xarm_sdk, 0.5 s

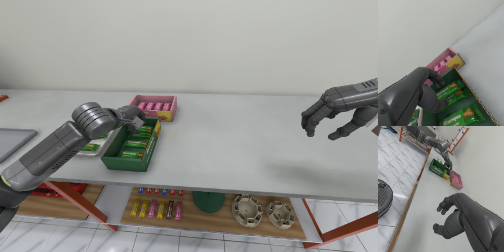R 473 -295 975, 2 4 -100, 31 95 4, 31, tips 15 24 125, 24 70 125, 6 70 125, -10 40 66, -21 39 59. L 621 242 839, 29 -2 -96, -96 7 -29, 34, tips 14 -22 125, 24 -71 126, 6 -71 125, -10 -42 57, -22 -41 52. Base. Head 4 28. Camera 203 6 1221, 75 6 -66, 7 -100 -2
right.set_servo_cartesian([472.5, -294.6, 975.0, 177.8, 0.2, 161.9])
right.set_gripper_position(277)
right.move_thumb(14.9, 23.6, 124.5)
right.move_index(24.0, 69.8, 125.4)
right.move_middle(6.3, 69.9, 125.4)
right.move_ring(-9.8, 39.7, 65.6)
right.move_little(-21.4, 38.9, 59.2)
left.set_servo_cartesian([621.2, 241.7, 839.3, -163.3, 0.3, -94.0])
left.set_gripper_position(299)
left.move_thumb(14.3, -22.5, 124.9)
left.move_index(23.9, -71.4, 125.7)
left.move_middle(6.1, -71.1, 125.3)
left.move_ring(-9.9, -42.4, 57.2)
left.move_little(-21.6, -40.7, 52.2)
base.move(0.0, 0.0, 0.0)
head.move(4.0, 28.0)

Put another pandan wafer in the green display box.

right.set_servo_cartesian([472.4, -294.7, 975.0, 177.7, 0.2, 161.9])
right.set_gripper_position(279)
right.move_thumb(15.4, 23.1, 124.2)
right.move_index(24.5, 70.1, 125.5)
right.move_middle(6.3, 70.0, 125.4)
right.move_ring(-9.9, 39.8, 66.3)
right.move_little(-21.5, 39.0, 59.2)
left.set_servo_cartesian([633.7, 311.9, 891.0, -168.4, 0.1, -94.6])
left.set_gripper_position(331)
left.move_thumb(15.3, -20.7, 124.9)
left.move_index(23.9, -73.2, 125.7)
left.move_middle(6.1, -72.8, 125.3)
left.move_ring(-9.9, -41.4, 61.2)
left.move_little(-21.6, -39.7, 56.2)
base.move(0.0, -0.1, 0.0)
